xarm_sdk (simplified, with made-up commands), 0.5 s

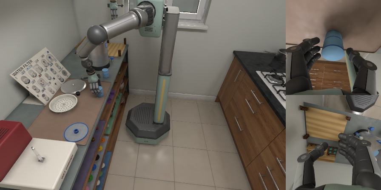R 438 -403 1221, 0 -1 -100, -28 96 -1, 25, tips 0 -23 145, 23 21 147, 0 21 146, -23 20 146. L 402 365 912, -21 -1 -98, 5 -100 0, 67, tips 0 43 145, 23 -41 147, 0 -41 147, -23 -41 147. Base. Camera -24 1314 1723, 6 -75 -66, -99 -11 3
right.set_servo_cartesian([438.1, -402.8, 1221.5, -179.4, 0.1, -163.8])
right.set_gripper_position(171)
right.move_thumb(0.0, -22.5, 144.9)
right.move_index(23.0, 20.8, 146.7)
right.move_middle(0.0, 20.5, 146.5)
right.move_ring(-23.0, 20.5, 146.3)
left.set_servo_cartesian([402.4, 365.4, 911.6, -179.8, 12.1, 3.0])
left.set_gripper_position(449)
left.move_thumb(0.0, 42.9, 144.8)
left.move_index(23.0, -41.3, 146.6)
left.move_middle(0.0, -41.4, 146.9)
left.move_ring(-23.0, -41.0, 147.0)
base.move(0.0, 0.0, 0.0)

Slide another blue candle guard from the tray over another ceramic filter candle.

right.set_servo_cartesian([437.9, -402.6, 1221.6, -179.5, 0.1, -163.8])
right.set_gripper_position(170)
right.move_thumb(0.0, -22.3, 145.0)
right.move_index(23.0, 20.6, 146.6)
right.move_middle(0.0, 20.6, 146.3)
right.move_ring(-23.0, 20.8, 146.4)
left.set_servo_cartesian([402.1, 365.8, 911.0, -179.7, 12.0, 3.0])
left.set_gripper_position(325)
left.move_thumb(0.0, 32.3, 144.9)
left.move_index(23.0, -30.6, 146.7)
left.move_middle(0.0, -30.6, 146.9)
left.move_ring(-23.0, -30.2, 147.0)
